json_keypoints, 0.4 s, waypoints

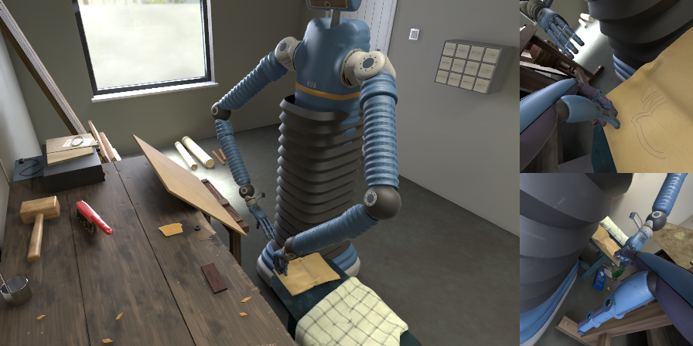R 277 -98 410, -2 21 -98, 9 97 21, 116, tips 16 -20 141, 26 152 119, 4 172 118, -17 156 119. L 347 176 375, 1 10 -100, 9 99 10, 5, tips 14 -31 144, 23 -51 142, 6 -51 142, -10 -47 138. Camera 1142 1066 1569, -51 -71 -48, -81 58 1
{"right": {"points": [279.1, -123.7, 527.2, 270.5, -164.5, 395.7, 283.0, -31.9, 424.3], "thumb": [15.6, -19.9, 141.4], "index": [26.0, 152.4, 119.5], "middle": [4.2, 172.2, 117.7], "ring": [-16.8, 155.8, 119.1]}, "left": {"points": [345.9, 164.1, 494.7, 347.9, 188.2, 376.5, 345.6, 163.7, 374.0], "thumb": [14.5, -31.1, 144.1], "index": [22.6, -50.7, 141.7], "middle": [6.0, -51.0, 142.1], "ring": [-10.1, -46.6, 137.7]}}

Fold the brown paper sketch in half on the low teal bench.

{"right": {"points": [278.7, -123.2, 526.9, 270.1, -164.2, 395.5, 282.7, -31.6, 423.9], "thumb": [15.5, -20.0, 141.6], "index": [26.1, 152.3, 119.6], "middle": [4.2, 172.2, 117.6], "ring": [-16.8, 155.1, 119.3]}, "left": {"points": [344.6, 154.7, 494.0, 346.9, 178.2, 375.7, 344.2, 154.9, 373.4], "thumb": [15.1, -32.8, 144.3], "index": [23.0, -51.8, 141.1], "middle": [6.0, -51.7, 142.3], "ring": [-10.1, -47.4, 137.7]}}
